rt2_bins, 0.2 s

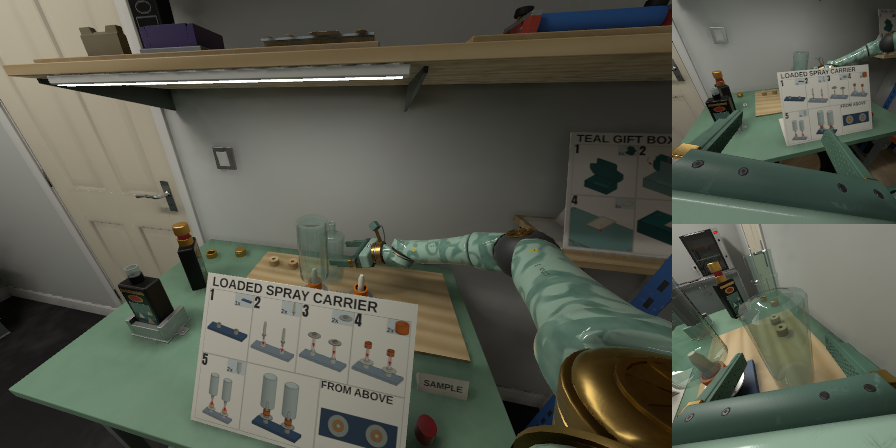R 646 -443 136, 86 41 -31, 43 -90 0, 110. L 415 230 287, 48 -85 -22, -87 -42 -25, 110. Base. Head -36 28. Camera 151 -54 572, 71 -53 -46, -59 -80 0

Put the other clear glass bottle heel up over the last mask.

0 137 132 122 128 128 127 0 128 128 128 128 128 128 0 128 128 128 128 128
